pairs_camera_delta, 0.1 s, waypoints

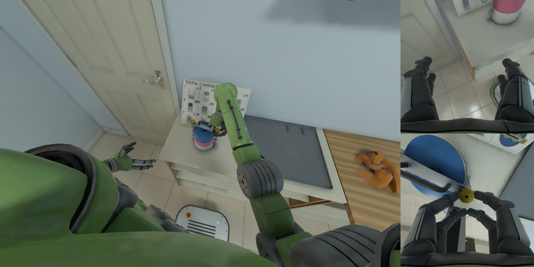R 96 -6 706, 0 56 83, 100 -7 5, 23, tips 18 -20 146, 18 19 146, -18 7 143, -18 -7 142. L -302 110 695, 39 -13 91, 77 58 -24, 126, tips 18 74 147, 18 -74 147, -18 -74 147, -18 74 147. Base. Camera 770, 0 -56 -83

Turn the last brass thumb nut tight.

R: position x=+0 y=-1 z=+0 rotation rx=+0.4 ry=-2.7 rz=-3.0 thumb thumb_x=+0 thumb_y=-1 thumb_z=+0 index index_x=+0 index_y=+1 index_z=+0 middle middle_x=+0 middle_y=+1 middle_z=+0 ring ring_x=+0 ring_y=-1 ring_z=+0 | L: position x=+0 y=+0 z=+0 | base forward=+0 left=+0 turn_left=+0.0
